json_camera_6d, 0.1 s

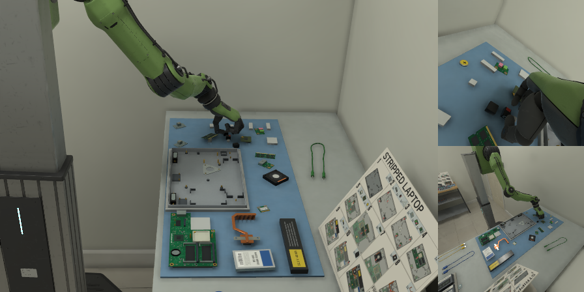R 32 -38 1998, -3 87 50, 100 1 5, 10, tips 17 29 107, 17 65 108, 6 43 74, -10 40 66. Base. Camera 978, 4 -87 -49
{"arm": {"position": [0.032, -0.038, 1.998], "rotation": [-0.035, -0.499, 0.866, 0.999, 0.011, 0.047], "gripper": 0.010, "thumb": [0.017, 0.029, 0.107], "index": [0.017, 0.065, 0.108], "middle": [0.006, 0.043, 0.074], "ring": [-0.010, 0.040, 0.066]}, "base": [0.000, 0.000, 0.000]}

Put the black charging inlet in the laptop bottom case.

{"arm": {"position": [0.031, -0.032, 2.004], "rotation": [-0.031, -0.500, 0.866, 0.999, 0.022, 0.049], "gripper": 0.010, "thumb": [0.017, 0.029, 0.107], "index": [0.017, 0.065, 0.108], "middle": [0.006, 0.043, 0.073], "ring": [-0.010, 0.040, 0.065]}, "base": [0.000, 0.000, 0.000]}
